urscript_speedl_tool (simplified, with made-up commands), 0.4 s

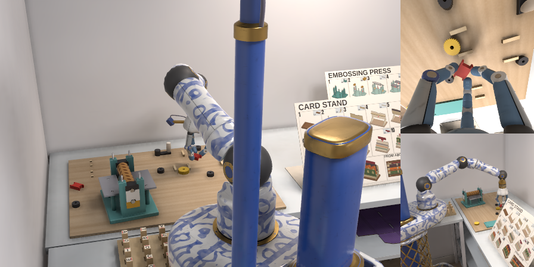R -22 863 1684, -1 100 1, 56 0 83, 24, tips 0 -28 151, 14 9 147, -13 9 147. Base. Camera 935, 0 43 91, 100 1 0

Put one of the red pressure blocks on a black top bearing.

speedl(in_tool([0.001, -0.149, -0.189, 0.01, -0.01, -0.39]), a=5)
rq_move(239)
set_thumb([0.000, 0.004, 0.002])
set_index([-0.001, -0.007, -0.004])
set_middle([0.003, -0.009, -0.002])
set_base([0.000, 0.000, 0.000])
